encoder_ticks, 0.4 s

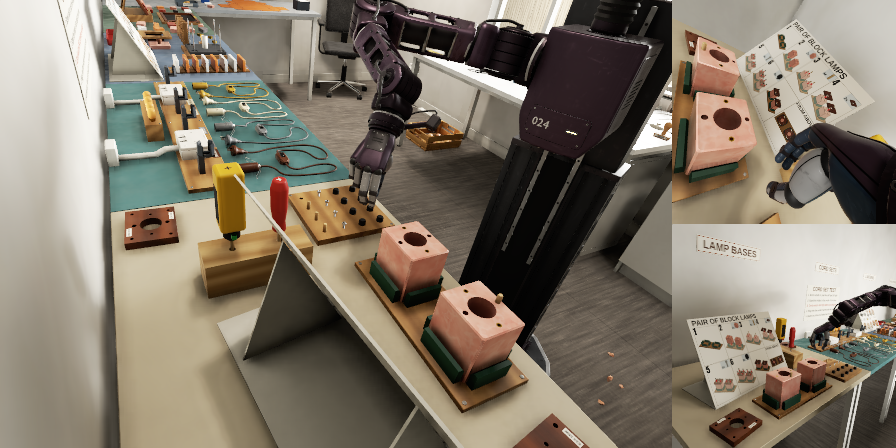R joints 102 58 -113 120 58 -50 55, 487 -160 146, 0 0 -100, 94 35 0, 22, tips 12 22 104, 19 57 106, 6 56 105, -8 34 55, -18 33 50. Torso joints 631. Base. Camera 1009 210 519, -62 -54 -57, -70 70 10
3208,2714,760,3419,2709,1479,2674,22,12,22,104,19,57,106,6,56,105,-8,34,55,-18,33,50,631,0,0,2048

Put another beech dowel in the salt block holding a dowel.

3194,2875,727,3356,2801,1580,2422,23,12,21,104,19,57,106,6,57,105,-8,34,55,-18,33,49,634,0,0,2048
